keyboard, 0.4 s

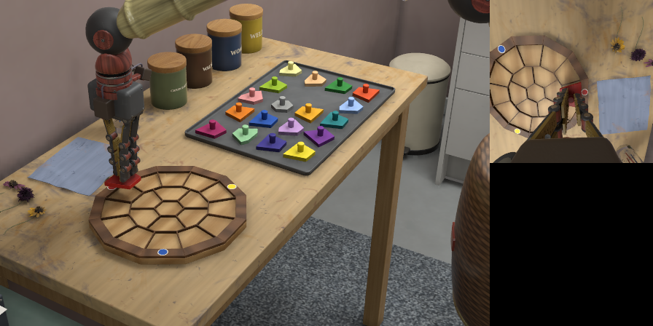R -237 790 1248, -1 100 0, -87 -1 49, 12. Base. Camera 1721, 0 53 85, 100 0 0

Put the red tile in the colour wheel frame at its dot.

> f21 w5 x12
